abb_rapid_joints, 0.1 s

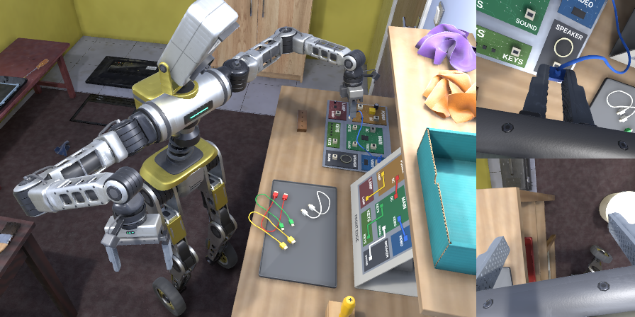R joints 127 80 -98 107 -91 105 -108, 397 -433 340, 27 -16 -95, -73 -68 -9, 110. L joints 80 97 -74 98 93 -84 46, 362 528 204, 20 -2 -98, 68 -72 16, 16. Torso joints 478. Base. Camera 897 -639 1167, -49 51 -70, 72 69 0
T_ROB_R: MoveAbsJ [127.3,80.2,-98.4,107.2,-91.1,105.3,-107.9], vmax, fine, tool0;
T_ROB_R: g_MoveTo 110.0;
T_ROB_L: MoveAbsJ [79.7,97.2,-74.2,98.5,93.0,-83.6,45.7], vmax, fine, tool0;
T_ROB_L: g_MoveTo 15.8;
Set_torso [478.5];
Set_base [0.0,0.0,0.0];

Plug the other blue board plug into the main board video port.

T_ROB_L: MoveAbsJ [75.3,97.7,-79.2,98.1,83.0,-66.5,43.6], vmax, fine, tool0;
T_ROB_L: g_MoveTo 0.0;
